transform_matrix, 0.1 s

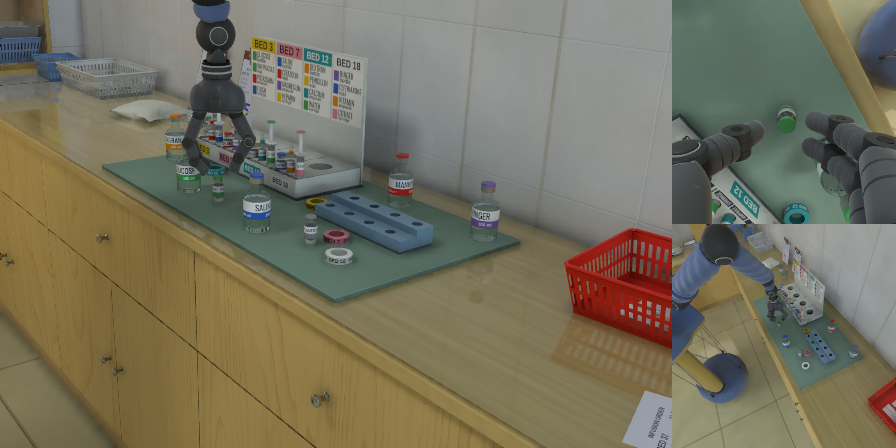R 359 -672 94, 1 -1 -100, -18 98 -1, 39, tips 0 -31 177, 15 30 178, -15 30 178. Base. Camera -1156 -1157 544, 93 14 -34, 17 -99 4
matrix: -0.983 -0.181 0.013 0.359 -0.181 0.984 -0.007 -0.672 -0.011 -0.009 -1.000 0.094; gripper: 0.039; thumb: 0.000 -0.031 0.177; index: 0.015 0.030 0.178; middle: -0.015 0.030 0.178
base: 0.000 0.000 0.000

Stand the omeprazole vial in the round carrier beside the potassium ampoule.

matrix: -0.983 -0.181 0.012 0.358 -0.181 0.983 -0.007 -0.673 -0.011 -0.009 -1.000 0.086; gripper: 0.031; thumb: 0.000 -0.026 0.177; index: 0.015 0.024 0.178; middle: -0.015 0.025 0.178
